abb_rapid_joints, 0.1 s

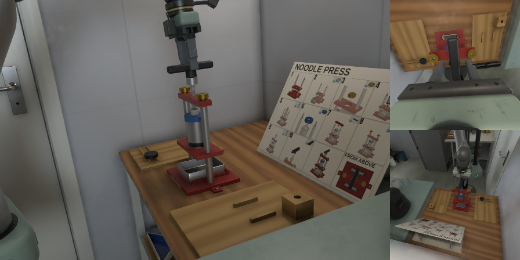R joints 40 24 39 75 -21 86 17, 555 -148 307, -1 -10 -99, -33 -94 10, 52. Torso joints 377. Base. Camera 11 -795 395, 61 73 -29, 74 -66 -10
MoveAbsJ [40.2,24.4,39.3,75.3,-21.1,85.8,17.5], vmax, fine, tool0;
g_MoveTo 51.8;
Set_torso [377.1];
Set_base [0.0,0.0,0.0];

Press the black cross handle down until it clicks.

MoveAbsJ [42.6,25.7,40.1,73.8,-16.4,85.9,15.1], vmax, fine, tool0;
Set_base [0.0,-0.1,0.0];
